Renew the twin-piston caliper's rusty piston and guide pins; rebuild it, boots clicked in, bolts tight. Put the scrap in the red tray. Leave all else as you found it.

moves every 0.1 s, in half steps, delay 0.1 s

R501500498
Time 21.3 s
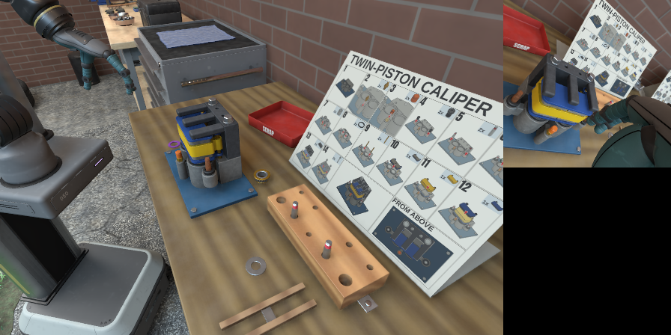C538 R426554391500600500598500482080t513490603i518589604m503590605e324517411

B502498504
B506493513
B513485527
B519477541
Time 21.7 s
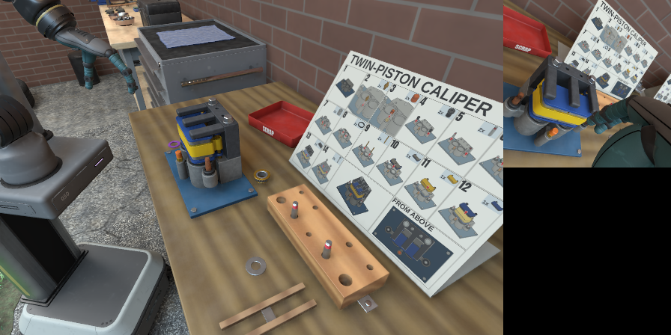C538 R428554391500600500599500485080t513490603i518589604m503590605e326517408

B526470553
B531464563
B536460572
B539457579
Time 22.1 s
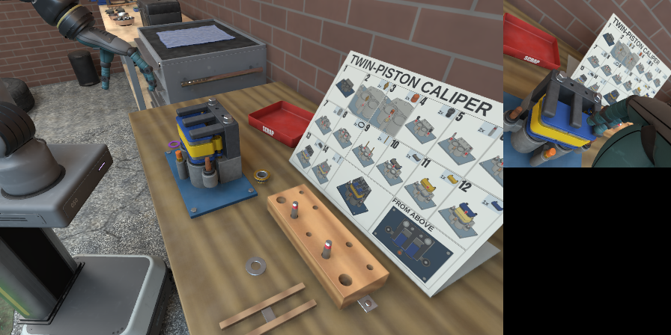C538 R439554393500600500600500502080t513490603i518589604m503590605e335517393

B541456582
B541455583
B540456581
B538458577
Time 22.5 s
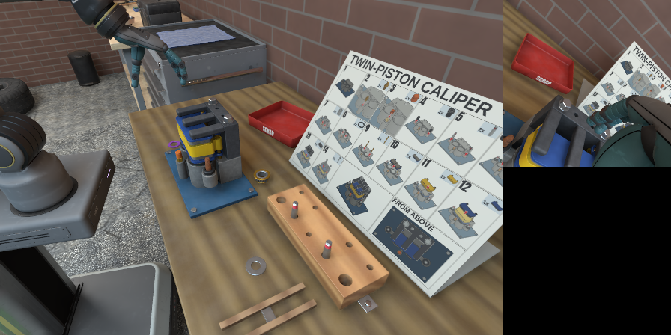C538 R453554398500600500597500524080t513490603i518589604m503590605e352517375

B535462569
B530467560
B524473549
B517480537
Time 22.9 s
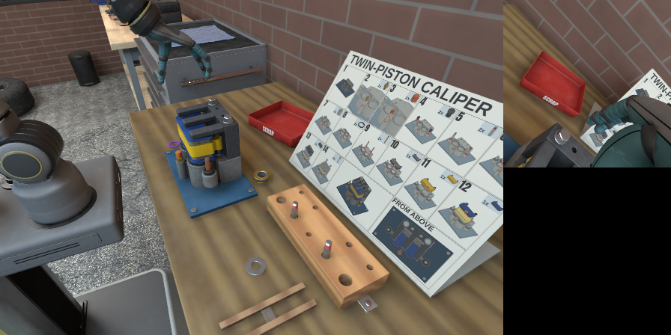C538 R464554405500600500591500540080t513490603i518589604m503590605e368517365

B510487523
hold
hold
hold
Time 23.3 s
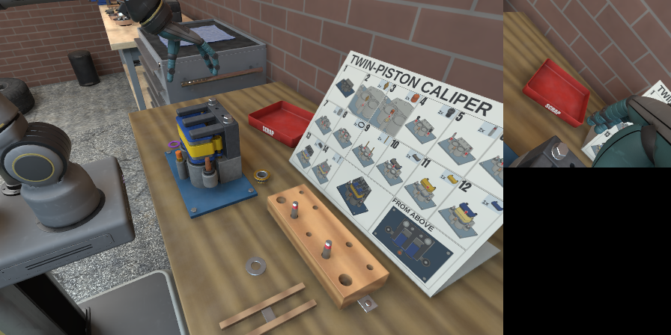C538 R465554406500600500590500544080t513490603i518589604m503590605e371517363

hold
hold
hold
Ri499500500m500492500
Ri497500500m500471494
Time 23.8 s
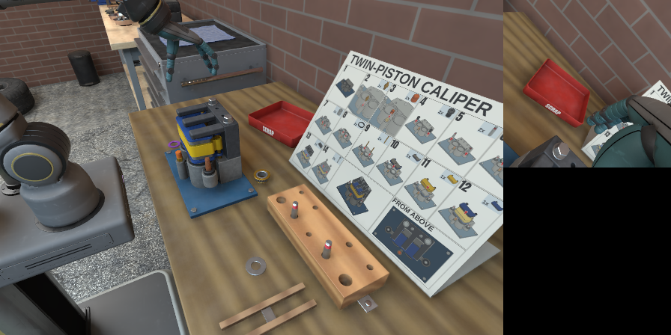C538 R465554407500600500590500544080t513490603i518589604m503588605e371517363

Ri496500500m501453476
Ri496500500m502456463
Rm502474466
hold
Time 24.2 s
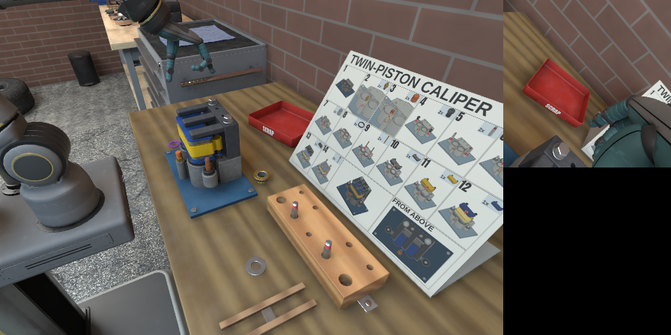C538 R465554407500600500590500544061t513490603i513588604m505538573e371517363

hold
Rm500499495
R507500504t500503501i500496501m500500496
R518504518498496499500t500508501i500491498
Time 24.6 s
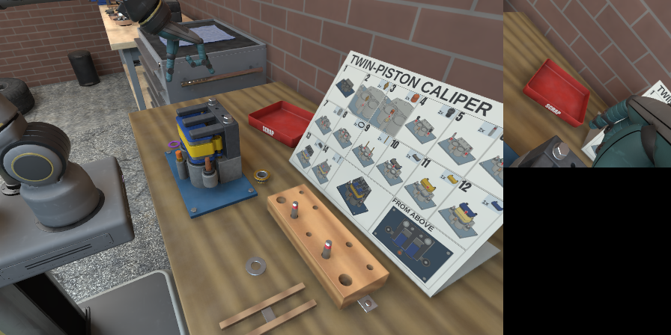C538 R465554407500600500590500544059t513490603i513587605m505536564e371517363

R536510539493494496500t500511497i500488493
R559518572489488492500t500511493i500490490
R570526595483482489500t500511488i500491487
R552534611481474485500t500510489i500491492
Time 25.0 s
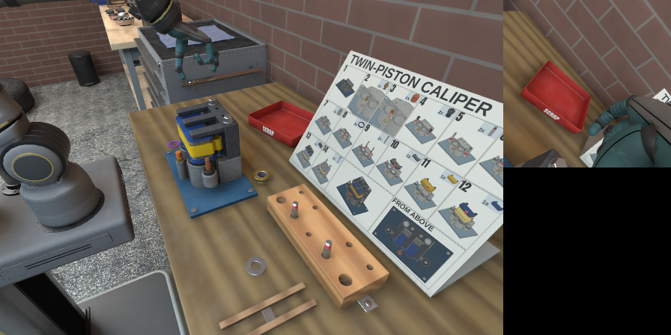C538 R472556414503600495588500548038t513504598i513572596m505537562e380515366

R518540607477470483500t501512492i501490495
R472540583475472482500t501511496i501490499
R440538554474476482500t501509498i501495500
R429536524469482477500t500504499i500495500
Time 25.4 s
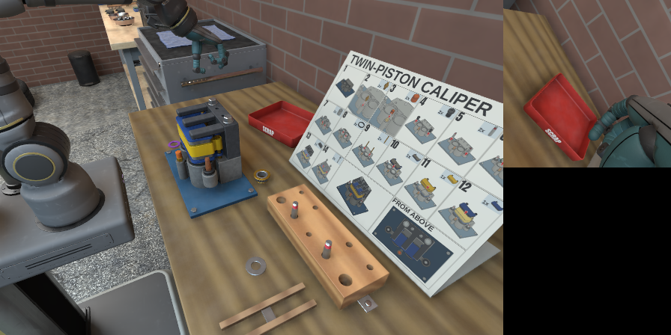C538 R472562428513598483580500560020t514516591i514561592m505537562e385515370

R434538506465488472500i500497500
R446540494460492468500
R458542489460496465500t500501500
R466542487458498464500t500504500
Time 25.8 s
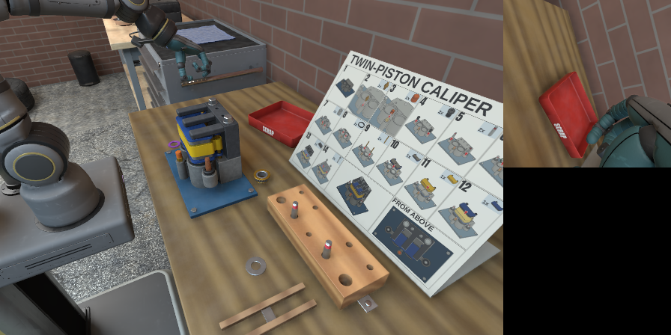C538 R463568428529590466576500565017t514518590i514558592m505537562e378515368

R470542484458498464500t500504499i501495498
R473542483458500464500t501500500i500499500
R474542484458500464500t500502499i500497499
R477542483458500464500t500500501i499502501
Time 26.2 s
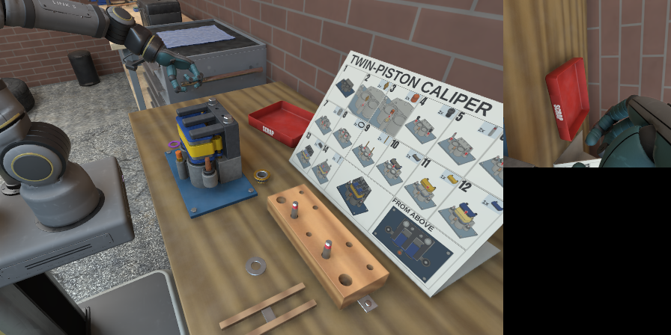C538 R459574425544573448576500565013t514520590i514556591m505537562e375516370

R479542484458500464500
R480542483456500463500
R480542483456500463500i500501500
R480542483459500462500
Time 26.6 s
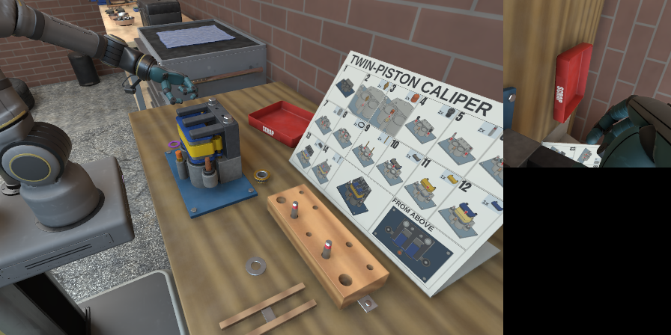C538 R456580422556550434576501565013t514521591i514557592m505537562e379515374

R480542483459500462500
R480542483459498462500
R479542484460498465500
R481536485465498468500
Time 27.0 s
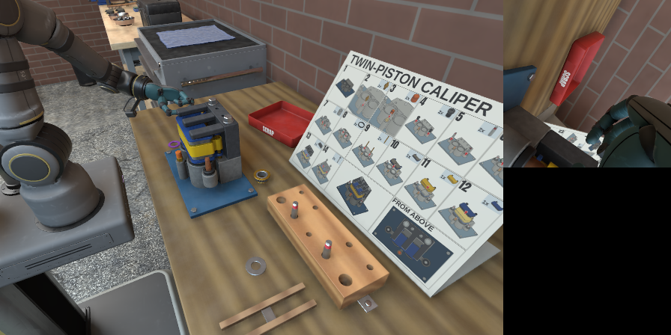C538 R453585419563523426576500565013t514521591i514558592m505537562e399516380

R484530487471500473500
R489520492480500483500
hold
R499504497
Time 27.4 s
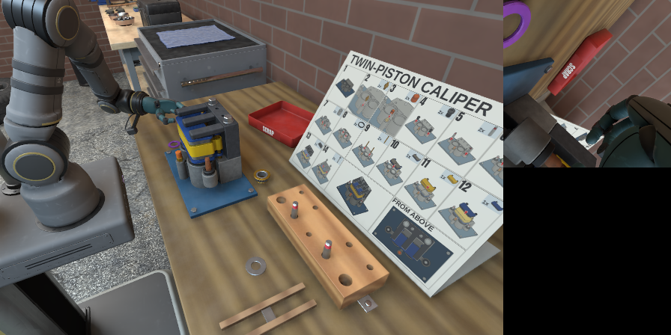C538 R451589418565506424576500565013t514521591i514558592m505537562e412521388

hold
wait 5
R504498497
hold
hold
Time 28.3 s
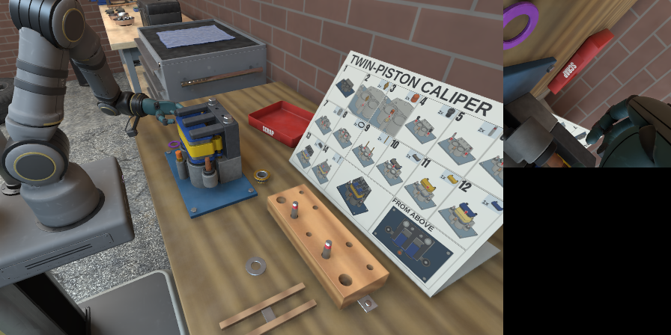C538 R451589417565506424576500565013t514521591i514558592m505537562e412521388

hold
R510508485
R519514472
R528516460
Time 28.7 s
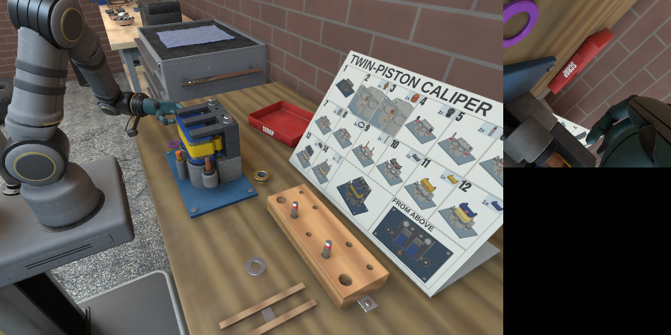C538 R451589417565505424576500565013t514521591i514558592m505537562e412521388

R530514459
R523508469
R515504481500500500500
hold
